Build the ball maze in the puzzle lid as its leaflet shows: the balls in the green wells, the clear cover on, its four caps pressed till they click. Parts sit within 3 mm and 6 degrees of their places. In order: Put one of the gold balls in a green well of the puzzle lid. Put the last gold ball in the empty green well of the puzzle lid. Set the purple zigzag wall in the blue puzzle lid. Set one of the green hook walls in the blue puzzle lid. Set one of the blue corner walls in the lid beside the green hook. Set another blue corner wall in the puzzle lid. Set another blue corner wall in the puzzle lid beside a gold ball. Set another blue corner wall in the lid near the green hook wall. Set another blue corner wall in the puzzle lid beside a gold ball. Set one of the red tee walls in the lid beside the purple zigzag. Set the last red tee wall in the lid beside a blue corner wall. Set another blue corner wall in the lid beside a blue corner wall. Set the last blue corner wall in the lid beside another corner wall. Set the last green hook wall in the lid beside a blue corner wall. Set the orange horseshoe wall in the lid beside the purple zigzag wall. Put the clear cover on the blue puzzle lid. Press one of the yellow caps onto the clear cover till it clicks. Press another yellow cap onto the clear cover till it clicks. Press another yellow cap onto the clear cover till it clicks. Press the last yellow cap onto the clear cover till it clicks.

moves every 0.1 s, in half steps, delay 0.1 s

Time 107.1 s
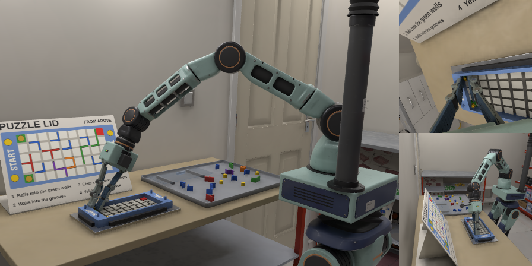C510 R423606529462586467565550557020e521496541

hold
hold
hold
R500482500
R503464503
R515458518
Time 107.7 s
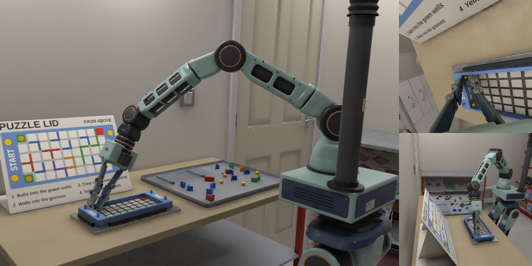C510 R423603529462586467565550557018e521495541

R534468540500502497500
R555480569502506493500
R575490591504510489500
R584496599502510487500
R588500601503510485500
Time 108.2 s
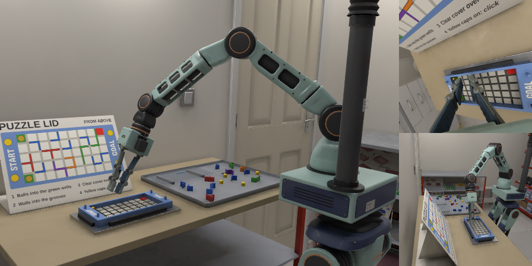C510 R437597545465589471570546555018e529485545

R589502603504512483500
R586500602506512485500
R588500604504512486500
R589500603504512486500e524486519
R588500604507512486500
